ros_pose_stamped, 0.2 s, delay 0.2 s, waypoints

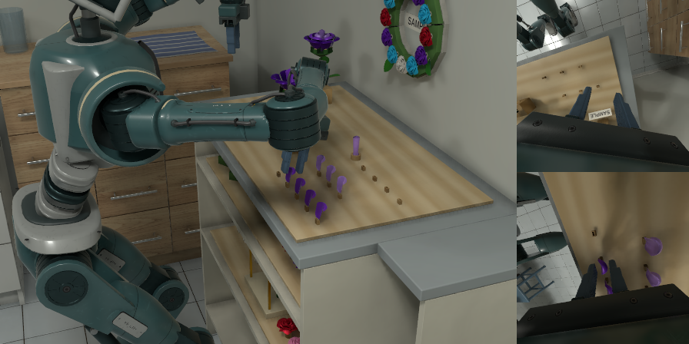R 391 -183 56, -19 1 -98, 98 -5 -19, 23. L 445 324 179, 1 -1 -100, 54 84 0, 41. Base. Camera -158 -1390 713, 32 83 -45, 93 -37 -2
right_pose: {position: {x: 0.3907, y: -0.1826, z: 0.0555}, orientation: {x: -0.723, y: -0.684, z: 0.064, w: 0.071}}
right_gripper: {position: 0.0228}
left_pose: {position: {x: 0.4447, y: 0.3235, z: 0.1794}, orientation: {x: 0.282, y: 0.960, z: -0.002, w: 0.004}}
left_gripper: {position: 0.0410}
base: {forward: 0.0000, left: 0.0000, turn_left: 0.000}

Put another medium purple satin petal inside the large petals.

right_pose: {position: {x: 0.3909, y: -0.1826, z: 0.0558}, orientation: {x: -0.724, y: -0.684, z: 0.058, w: 0.069}}
right_gripper: {position: 0.0078}
left_pose: {position: {x: 0.4448, y: 0.3235, z: 0.1793}, orientation: {x: 0.282, y: 0.960, z: -0.002, w: 0.004}}
base: {forward: -0.0003, left: -0.0005, turn_left: 0.000}
